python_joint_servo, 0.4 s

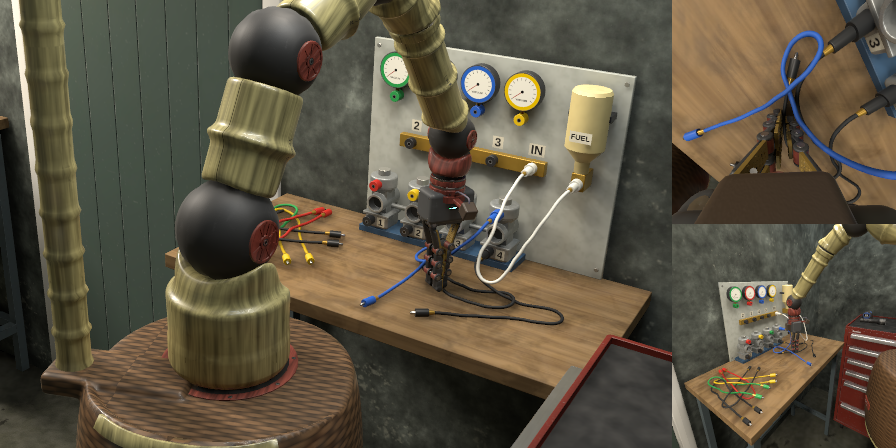R joints 26 24 32 88 0 37 -60, 553 -248 20, -1 1 -100, 57 -82 -1, 4. Torso joints 241. Base. Camera -915 -298 746, 91 15 -39, 18 -98 3
arm.servo_j([0.446, 0.418, 0.551, 1.537, 0.004, 0.644, -1.053])
arm.gripper.move(0.004)
torso.move(0.241)
base.move(0.000, 0.000, 0.000)

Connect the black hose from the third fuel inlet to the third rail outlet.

arm.servo_j([0.457, 0.387, 0.542, 1.553, 0.003, 0.668, -1.125])
arm.gripper.move(0.000)
